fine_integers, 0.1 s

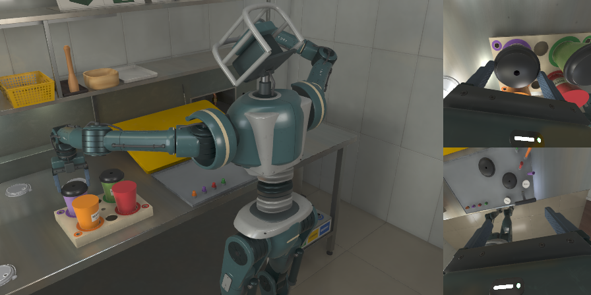R 401 -338 435, 0 0 -100, 0 -100 0, 110. L 530 484 150, 0 0 -100, -28 -96 0, 91. Base. Camera -811 868 902, 70 -57 -43, -64 -77 -2
40083,-33799,43455,-31408,-5,-3,11000,53040,48369,14967,31055,-4501,22,9136,0,0,0

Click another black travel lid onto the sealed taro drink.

40084,-33807,43422,-31410,-6,1,11000,52982,48400,15067,31054,-4518,-1,9140,-9,-8,0
